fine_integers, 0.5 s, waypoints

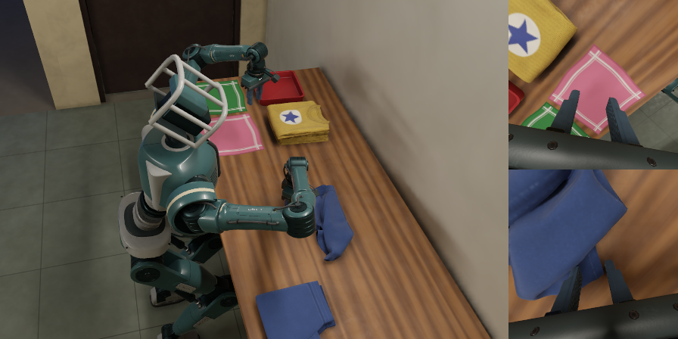R 417 -90 45, 5 4 -100, -70 -71 -7, 33. L 368 308 231, 0 1 -100, -87 -50 -1, 38. Base. Camera -81 -1158 1384, 21 67 -71, 97 -26 5
41718,-9047,4546,-28462,11766,-490,3318,36815,30839,23147,-27154,15644,52,3831,0,0,0

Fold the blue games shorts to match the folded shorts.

41751,-8811,1201,-28471,11652,-505,3318,36827,30841,23137,-27155,15645,55,3831,1,37,0
